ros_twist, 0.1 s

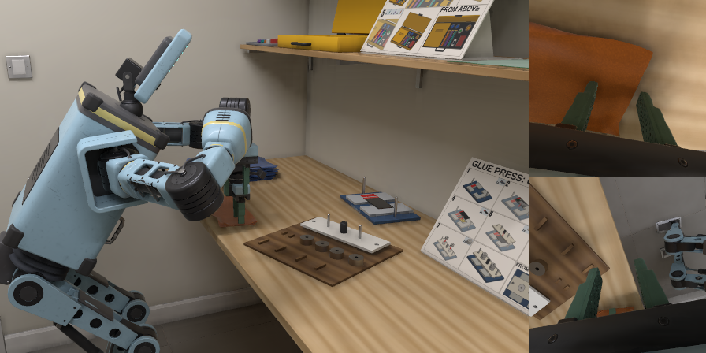R 362 -334 201, -1 -1 -100, -100 8 1, 40. L 451 -87 25, 0 0 -100, -7 -100 0, 48. Base. Camera -28 -1552 613, 35 89 -28, 93 -36 0

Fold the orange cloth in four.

right_twist: {linear: {x: 0.000, y: 0.000, z: 0.000}, angular: {x: 0.00, y: 0.00, z: 0.00}}
right_gripper: {position: 0.040}
left_twist: {linear: {x: -0.001, y: 0.003, z: -0.041}, angular: {x: 0.00, y: 0.00, z: 0.00}}
left_gripper: {position: 0.048}
cmd_vel: {linear: {x: 0.000, y: 0.000}, angular: {z: 0.00}}
